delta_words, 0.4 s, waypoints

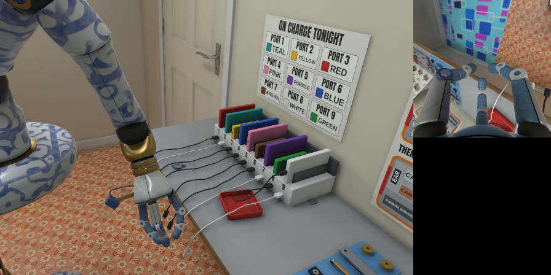R -70 521 495, 32 83 -45, -1 48 88, 26, tips 0 -21 147, 18 11 146, -18 10 147. Base. Camera 1367, 2 47 88, 100 -4 0

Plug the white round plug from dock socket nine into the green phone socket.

R left 3 up 5 away 45 tipaway 33 cw 43 tipright 8 open 1t500500500i500500500m500500500
